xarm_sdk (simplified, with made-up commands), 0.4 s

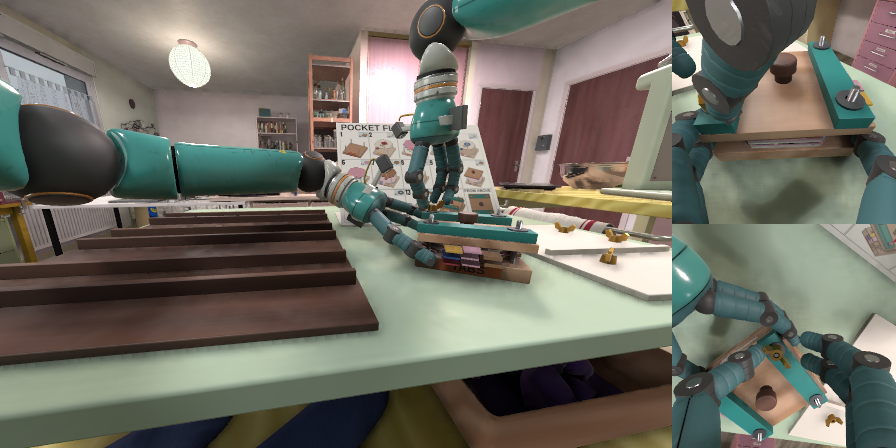R 578 -120 882, 9 -10 -99, 65 -75 13, 32, tips 0 -26 146, 12 23 147, -12 23 147. L 527 -103 823, -31 -85 -43, -93 37 -6, 117, tips 0 68 146, 12 -67 146, -12 -66 147. Base. Camera 183 9 924, 97 9 -23, 9 -100 0
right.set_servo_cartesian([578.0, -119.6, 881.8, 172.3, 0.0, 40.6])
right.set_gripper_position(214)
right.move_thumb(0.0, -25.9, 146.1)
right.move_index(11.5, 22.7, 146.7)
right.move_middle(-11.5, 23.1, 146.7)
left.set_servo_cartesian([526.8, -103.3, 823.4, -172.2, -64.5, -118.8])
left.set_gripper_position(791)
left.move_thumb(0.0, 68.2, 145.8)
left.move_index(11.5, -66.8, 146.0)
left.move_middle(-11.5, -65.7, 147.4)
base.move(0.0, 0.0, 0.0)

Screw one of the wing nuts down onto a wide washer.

right.set_servo_cartesian([601.3, -132.4, 880.4, 172.3, -0.1, 40.6])
right.set_gripper_position(217)
right.move_thumb(0.0, -26.7, 146.2)
right.move_index(11.5, 22.8, 146.6)
right.move_middle(-11.5, 23.4, 146.5)
left.set_servo_cartesian([527.1, -103.6, 820.8, -170.2, -64.2, -120.7])
left.set_gripper_position(690)
left.move_thumb(0.0, 35.7, 148.8)
left.move_index(11.5, -52.8, 148.9)
left.move_middle(-11.5, -32.7, 150.3)
base.move(0.0, -0.1, 0.0)
